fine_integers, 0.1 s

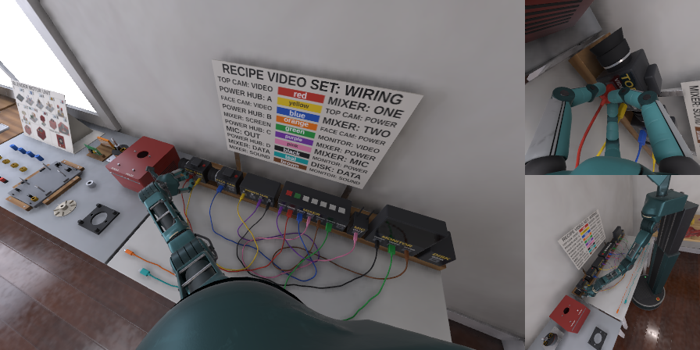R 718 122 78, 65 -57 -51, -38 -82 42, 12, tips 0 -21 151, 1 1 144, -18 11 151. Base. Head -18 50. Camera 104 -23 734, 61 -20 -76, -30 -95 0
71756,12233,7832,23084,-2353,10845,1204,0,-2065,15114,95,55,14415,-1838,1061,15065,0,0,0,-3085,8692

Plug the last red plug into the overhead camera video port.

71665,12271,7922,23082,-2351,10848,1205,0,-1965,15114,147,112,14399,-1838,1061,15165,4,0,-3,-3083,8693
